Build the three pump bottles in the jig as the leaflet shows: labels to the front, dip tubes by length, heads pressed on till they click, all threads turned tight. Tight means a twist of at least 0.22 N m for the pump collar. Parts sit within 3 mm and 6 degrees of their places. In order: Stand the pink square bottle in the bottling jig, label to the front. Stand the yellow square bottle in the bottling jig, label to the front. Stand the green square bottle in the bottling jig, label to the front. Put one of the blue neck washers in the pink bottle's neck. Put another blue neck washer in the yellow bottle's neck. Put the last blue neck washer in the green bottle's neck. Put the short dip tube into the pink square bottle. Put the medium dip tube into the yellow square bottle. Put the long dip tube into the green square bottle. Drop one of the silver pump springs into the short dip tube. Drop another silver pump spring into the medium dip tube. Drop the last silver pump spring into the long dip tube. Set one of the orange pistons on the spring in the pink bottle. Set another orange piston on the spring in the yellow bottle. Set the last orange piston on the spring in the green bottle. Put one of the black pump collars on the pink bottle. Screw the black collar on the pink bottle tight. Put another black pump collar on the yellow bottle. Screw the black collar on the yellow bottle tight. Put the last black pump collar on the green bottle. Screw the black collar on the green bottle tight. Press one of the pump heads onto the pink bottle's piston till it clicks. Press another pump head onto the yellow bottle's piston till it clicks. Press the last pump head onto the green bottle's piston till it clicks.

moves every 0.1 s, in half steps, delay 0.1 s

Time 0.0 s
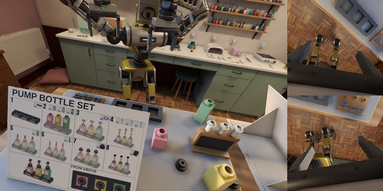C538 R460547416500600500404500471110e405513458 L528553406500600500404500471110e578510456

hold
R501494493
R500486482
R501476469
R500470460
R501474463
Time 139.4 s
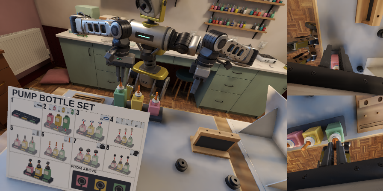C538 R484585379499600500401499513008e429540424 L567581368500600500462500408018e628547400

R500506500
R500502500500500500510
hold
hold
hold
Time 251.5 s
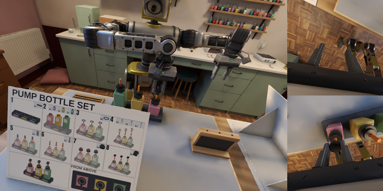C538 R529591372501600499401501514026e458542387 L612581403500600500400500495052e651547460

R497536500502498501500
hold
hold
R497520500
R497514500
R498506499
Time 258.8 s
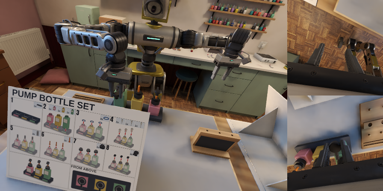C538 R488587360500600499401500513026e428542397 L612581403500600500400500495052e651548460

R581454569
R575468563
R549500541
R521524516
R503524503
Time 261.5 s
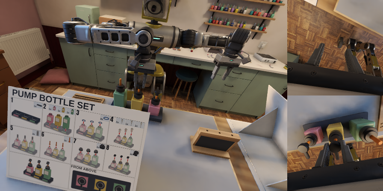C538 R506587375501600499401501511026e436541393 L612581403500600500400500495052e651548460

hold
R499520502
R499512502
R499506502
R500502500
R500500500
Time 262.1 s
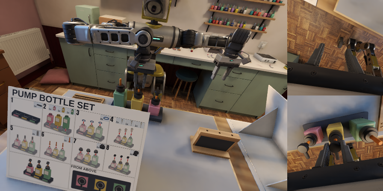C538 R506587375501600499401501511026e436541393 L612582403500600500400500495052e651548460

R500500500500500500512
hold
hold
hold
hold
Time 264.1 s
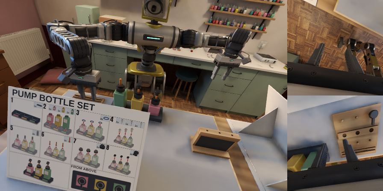C538 R447599356501600500401501513038e406549416 L612581403500600500400500495052e651548460

R390546491
R392548493500502500500
R399552494
R415552494
R449548498
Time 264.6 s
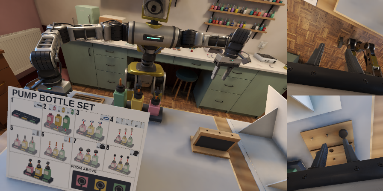C538 R419613354501600500401501514038e400553424 L612581403500600500400500495052e651548460

R482540500
R497524500
hold
hold
hold
R501516498
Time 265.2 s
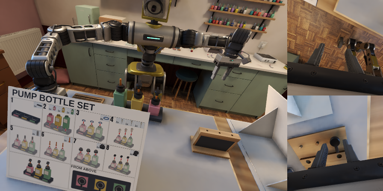C538 R416619354501600500401501514038e400555424 L612581403500600500400500495052e651548460

R501530498
R501534498e504500493
R501526498e504502493
R501514498
hold
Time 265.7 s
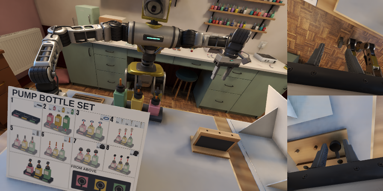C538 R417625354500600500401500514038e401556423 L612581403500600500400500495052e651547460

R500500500
R502498501500502500479
hold
hold
hold
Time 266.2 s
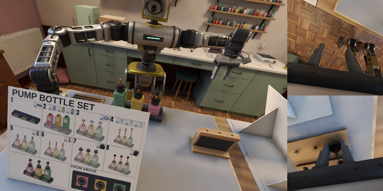C538 R417626354500600500401500515027e401556423 L612581403500600500400500495052e651547460

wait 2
R500478500
R506456502
R529438510
R555430519
R575430526
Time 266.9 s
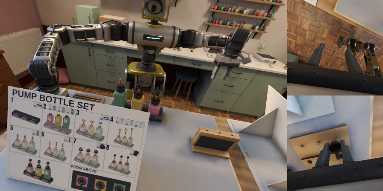C538 R421615355500600500401500515026e400553425 L612581403500600500400500495052e651547460

R586434530
R591438532
R594438532
R591438532e517474475
R591438532501498498500
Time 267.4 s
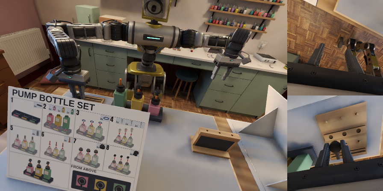C538 R445597364500600499401500515026e402548421 L612581403500600500400500495052e651548460

R591438532
R593438531
R593438531
R591440532
R587450531
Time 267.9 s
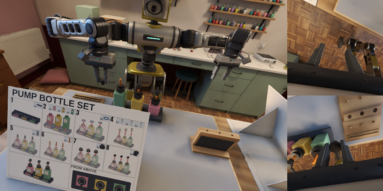C538 R470580373500600500401500514026e412540409 L612581403500600500400500495052e651548460

R577464528
R549494517e527484478
R519520506
R504522501
hold
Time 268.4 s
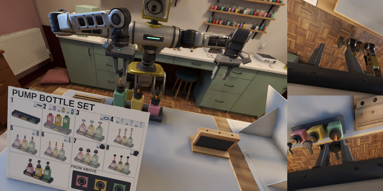C538 R484577378500600500401500514026e418538404 L612581403500600500400500495052e651547460

hold
hold
hold
R498506499
R498510499
R500512500500502500500
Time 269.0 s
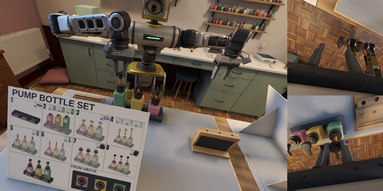C538 R484578378501600500401501514026e418538404 L612581403500600500400500495052e651547460

R500512500
R500510500
hold
hold
R500510500
R500514500
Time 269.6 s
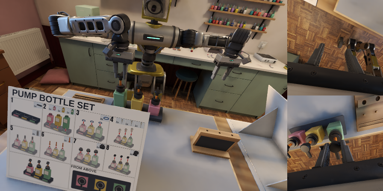C538 R484580378501600500401501515026e418539404 L612581403500600500400500495052e651547460

R500518500
R500520500
R500522500
R498528499
R497532500
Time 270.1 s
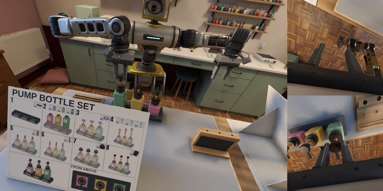C538 R484581378501600499401501515026e417540404 L612581403500600500400500495052e651547460

R497532500
R499528502
hold
hold
R497522500
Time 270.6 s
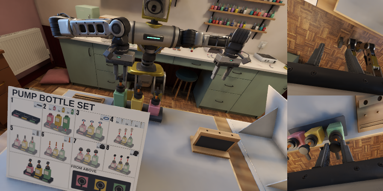C538 R484582378501600499401501515026e417541404 L612582403500600500400500495052e651547460

R497514500
R497508500
R498502499
R500500500
R500502500502500501512
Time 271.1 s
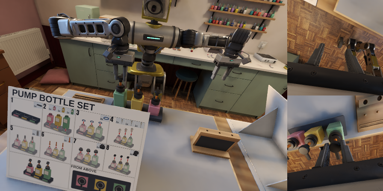C538 R484582378501600500401501515026e418540404 L612581403500600500400500495052e651547460

hold
hold
hold
hold
hold
R500482500
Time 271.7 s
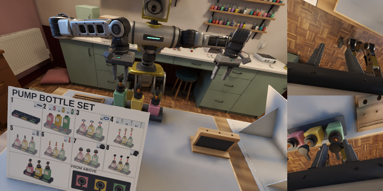C538 R484582378501600501401500515038e418540404 L612581403500600500400500495052e651547460

R499460502
R497440513
R493432529e497454516
R487438558e481446534
R482452580
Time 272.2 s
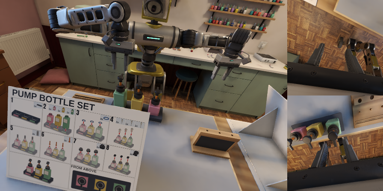C538 R482567385501600500401500515038e416531408 L612582403500600500400500495052e651548460

R481462582500500500500
R485470572
R488480553
R492488536
R495494517
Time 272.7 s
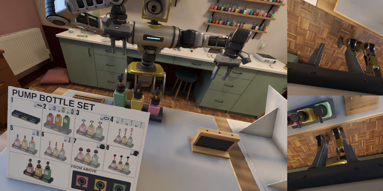C538 R478560402501600500401501515038e411528415 L612581403500600500400500495052e651548460

hold
hold
hold
hold
hold
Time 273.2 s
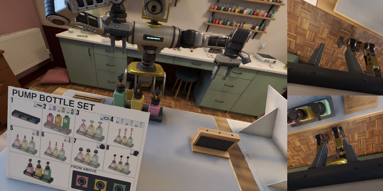C538 R478560403501600500401501515038e411528415 L612581403500600500400500495052e651548460

hold
hold
hold
hold
hold
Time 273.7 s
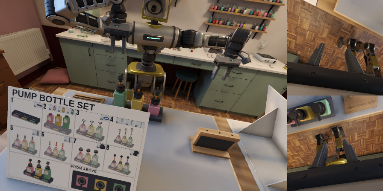C538 R478560403501600500401500515038e411528415 L612581403500600500400500495052e651548460

done
